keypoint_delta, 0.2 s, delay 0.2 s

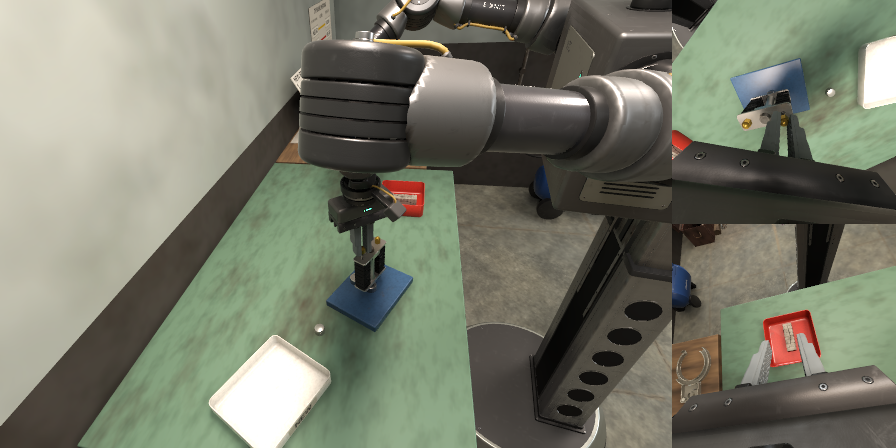R 116 458 908, 63 77 -13, -21 0 -98, 36. L 20 470 520, 0 100 0, -90 0 -43, 11. Camera 640, -4 62 79, 100 7 0

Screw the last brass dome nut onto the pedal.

R500500499500500501500500501 L501509500510500504491500495
